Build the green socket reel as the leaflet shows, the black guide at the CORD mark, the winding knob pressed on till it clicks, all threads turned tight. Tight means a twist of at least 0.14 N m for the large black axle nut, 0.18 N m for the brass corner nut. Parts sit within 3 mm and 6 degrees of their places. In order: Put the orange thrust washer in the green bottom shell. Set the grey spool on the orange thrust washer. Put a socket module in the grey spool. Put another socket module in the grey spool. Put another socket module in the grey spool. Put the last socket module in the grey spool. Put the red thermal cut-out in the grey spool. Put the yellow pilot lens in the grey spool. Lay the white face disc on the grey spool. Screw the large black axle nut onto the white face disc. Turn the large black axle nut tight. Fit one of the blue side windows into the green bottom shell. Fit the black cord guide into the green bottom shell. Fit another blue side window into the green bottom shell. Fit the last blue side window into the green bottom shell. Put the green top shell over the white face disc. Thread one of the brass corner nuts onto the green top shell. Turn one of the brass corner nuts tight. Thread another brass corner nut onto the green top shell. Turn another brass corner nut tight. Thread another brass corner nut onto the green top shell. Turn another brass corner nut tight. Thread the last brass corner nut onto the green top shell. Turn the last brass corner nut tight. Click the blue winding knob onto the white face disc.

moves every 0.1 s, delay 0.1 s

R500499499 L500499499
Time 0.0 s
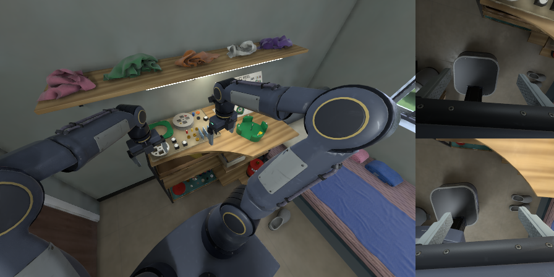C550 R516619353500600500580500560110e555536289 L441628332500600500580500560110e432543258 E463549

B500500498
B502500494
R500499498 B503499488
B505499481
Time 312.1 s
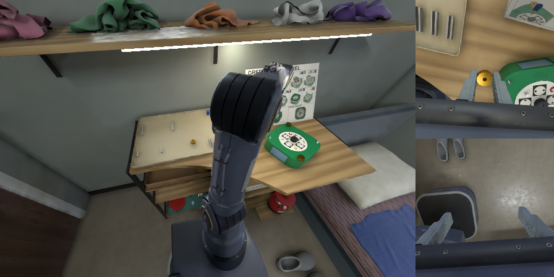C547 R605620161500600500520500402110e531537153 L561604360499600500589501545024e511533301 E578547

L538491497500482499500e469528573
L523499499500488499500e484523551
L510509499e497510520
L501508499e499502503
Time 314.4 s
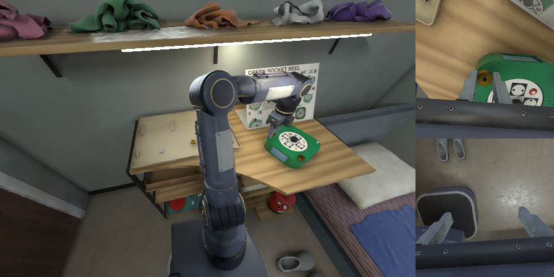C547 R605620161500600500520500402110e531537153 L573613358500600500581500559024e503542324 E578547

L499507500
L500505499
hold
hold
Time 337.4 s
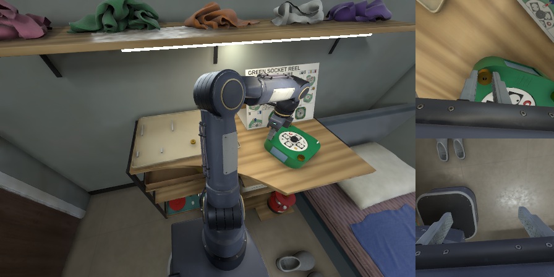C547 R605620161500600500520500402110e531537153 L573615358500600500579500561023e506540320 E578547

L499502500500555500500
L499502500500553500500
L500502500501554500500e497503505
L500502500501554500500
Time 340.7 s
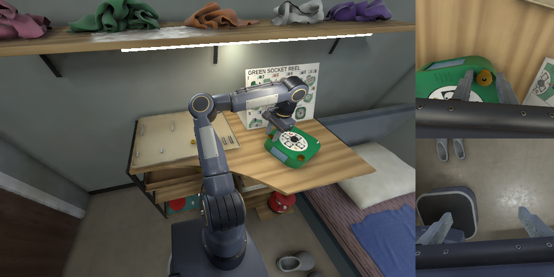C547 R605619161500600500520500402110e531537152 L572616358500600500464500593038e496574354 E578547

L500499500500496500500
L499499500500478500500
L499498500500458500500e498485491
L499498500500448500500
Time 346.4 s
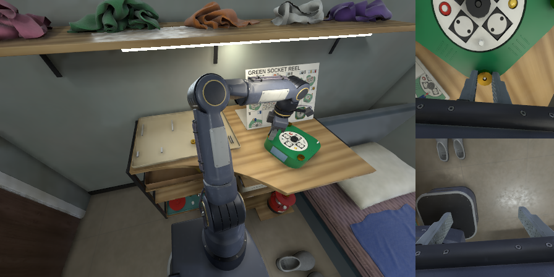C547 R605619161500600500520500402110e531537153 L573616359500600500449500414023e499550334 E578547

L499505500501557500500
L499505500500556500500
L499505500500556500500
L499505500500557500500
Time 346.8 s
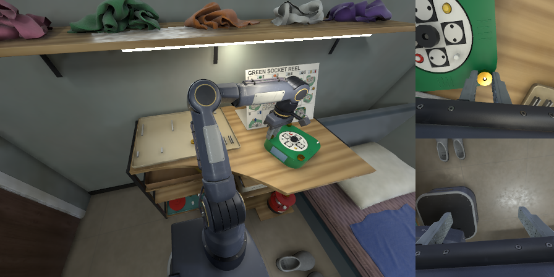C547 R605620161500600500520500402110e531537153 L573616359500600500403500477023e496558343 E578547

L499505500500557500500e498528523
L499505500500554500500
L499505500500536500500
L499505499500515500500
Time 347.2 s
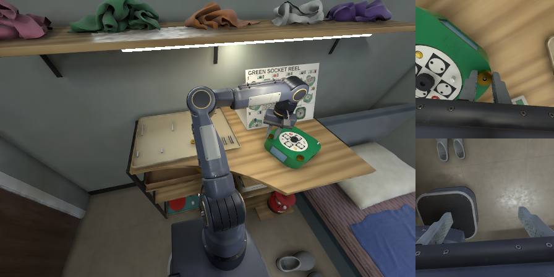C547 R605620161500600500520500402110e531537153 L573616359501600500413500550024e495567350 E578547

hold
hold
hold
L499502499
L499500499499501501515
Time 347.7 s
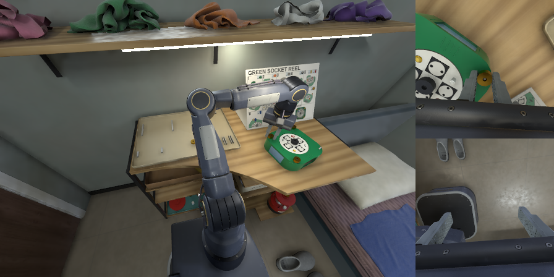C547 R605620161500600500520500402110e531537153 L573616359501600501416500555023e495567350 E578547

hold
hold
hold
hold
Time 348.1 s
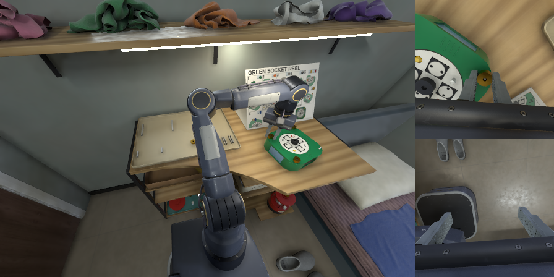C547 R605619161500600500520500402110e531537152 L573616359500600500417500555037e496567350 E578547

hold
L500499499
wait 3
Le499493495
Le499480484
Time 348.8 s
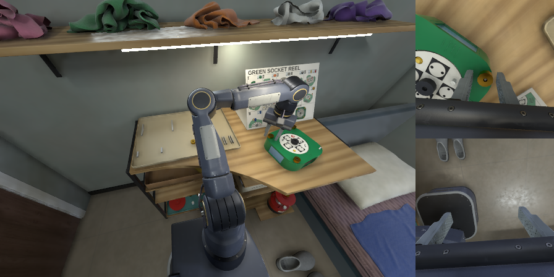C547 R605619161500600500520500402110e531537152 L573616358500600500417500556038e496567349 E578547

Le501470475
Le503468472
Le506469471
Le508472471
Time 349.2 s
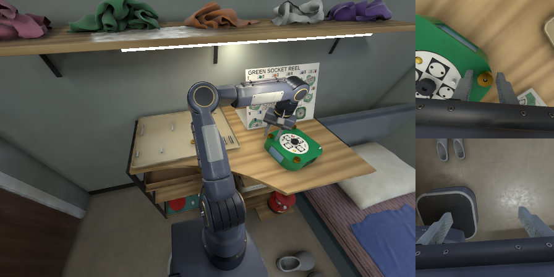C547 R605619161500600500520500402110e531537152 L573616359500600500417500555038e497554339 E578547

Le510475472
Le511478473
Le512481475
Le511485478
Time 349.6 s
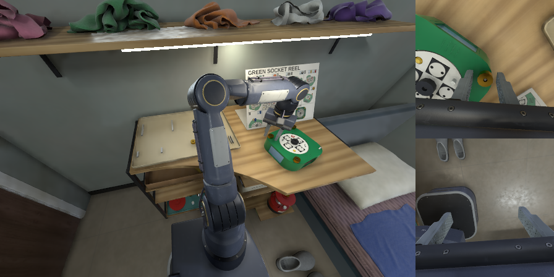C547 R605619161500600500520500402110e531537153 L573616359500600500417500555038e502545328 E578547

Le510488482
Le509490485
Le507492488
Le506494490
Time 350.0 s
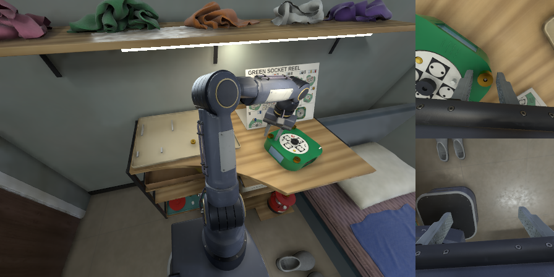C547 R605619161500600500520500402110e531537153 L573616359500600500417500555038e506541321 E578547

hold
Le505496492
hold
L500497499
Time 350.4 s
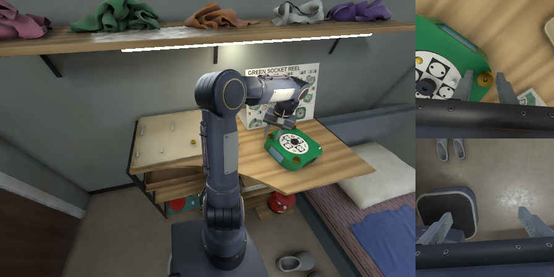C547 R605620161500600500520500402110e531537153 L573616359500600500417500555038e508539319 E578547

L498492500e501497494
L496486500500498500500
L485485500500489499500
L472490501500479500500
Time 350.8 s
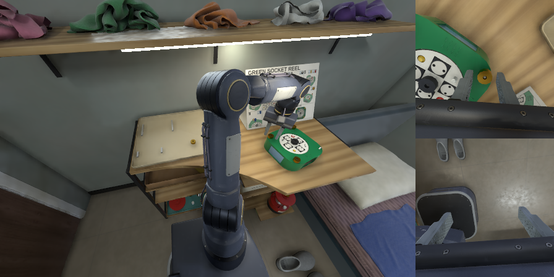C547 R605620161500600500520500402110e531537153 L572612359500600500416500554038e507537315 E578547

L461497502500471500500
L456503502500467500500
L453506502500465500500
L452505502500464500500
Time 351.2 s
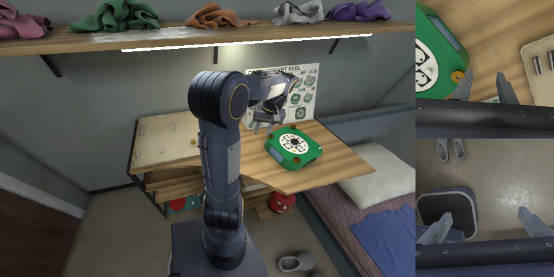C547 R605620161500600500520500402110e531537153 L556612359501600500401501514038e505533301 E578547

L451506502500463500500
L451506502500463500500
L453506502500464501500
L452505502499464501500e509498485
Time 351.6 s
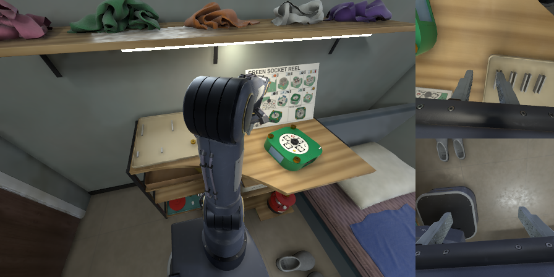C547 R605620161500600500520500402110e531537153 L536614360501600500408501462038e505532291 E578547

L452505502499464500500e511499489
L451506502500464500500e511499493
L453506502500465501500
L453506502500464501500
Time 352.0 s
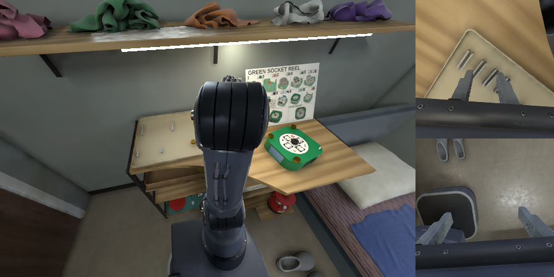C547 R605619161500600500520500402110e531537153 L516617361501600500439500421038e510531288 E578547

L453506503500464500500
L452506503500464500500
L452506502500465500500
L454506502500466501500
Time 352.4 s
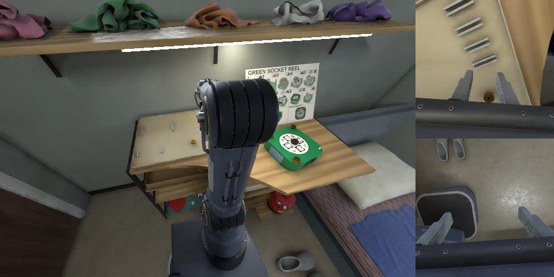C547 R605620161500600500520500402110e531537153 L497620362501600500487500401038e511531292 E578547

L463507502500472501500
L472507501500479500500
L484505500500488500500
hold
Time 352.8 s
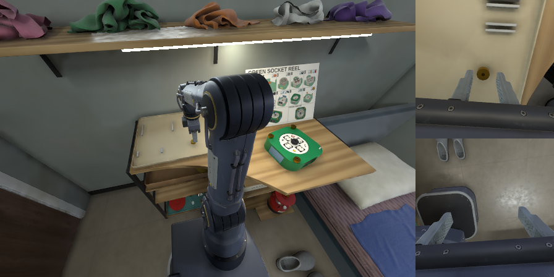C547 R605619161500600500520500402110e531537153 L482622363501600500524500403038e511532298 E578547

hold
hold
hold
hold
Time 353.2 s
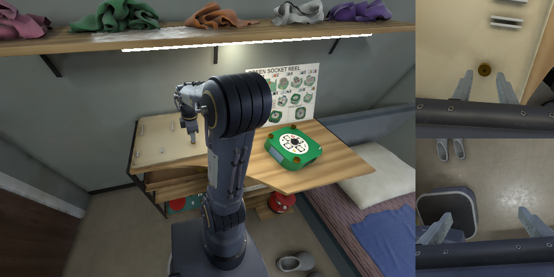C547 R605619161500600500520500402110e531537153 L482623363500600500525500403038e511532298 E578547

L501500501
hold
hold
hold
L500508499
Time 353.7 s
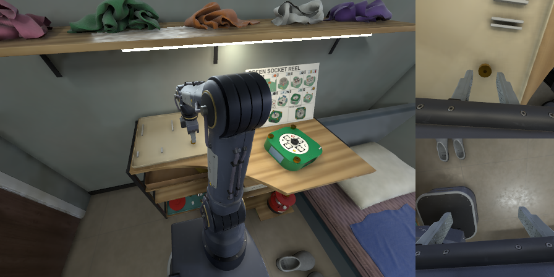C547 R605619161500600500520500402110e531537153 L482623363500600500525500403038e511532298 E578547

L500516499499500500500
L500518500
L499516500
L499509499
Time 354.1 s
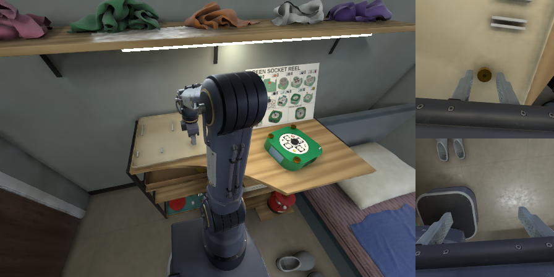C547 R605619161500600500520500402110e531537153 L483629363500600499525499403038e510533301 E578547

hold
hold
L500500500500500500462
hold
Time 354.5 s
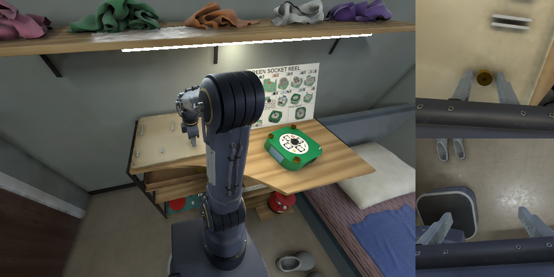C547 R605619161500600500520500402110e531537153 L482630363500600499525499403038e510533301 E578547

hold
hold
hold
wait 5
Le496500497
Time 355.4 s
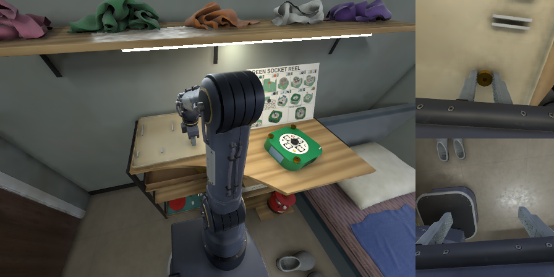C547 R605619161500600500520500402110e531537153 L482630363500600499525499403024e510533301 E578547

hold
Le493499496
hold
Le492499497
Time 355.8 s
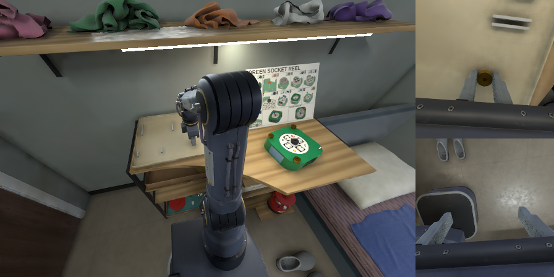C547 R605619161500600500520500402110e531537153 L482630363500600499525499403024e507533300 E578547

hold
Le491500496
hold
Le490500496
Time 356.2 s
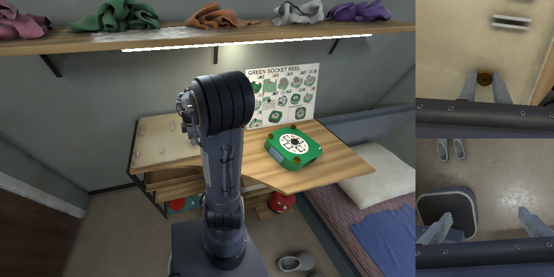C547 R605619161500600500520500402110e531537153 L482630363500600499525499403024e504533299 E578547

Le489500495
L500497500
L500489500
L504480499500498500500
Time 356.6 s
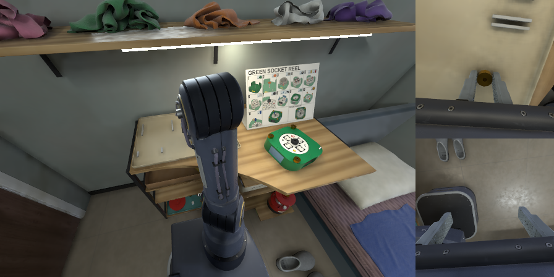C547 R605619161500600500520500402110e531537153 L483630363500600499525499403024e501533298 E578547

L514473498500495500500
L527473496500491500500
L542480494500487500500
L551488493500484500500
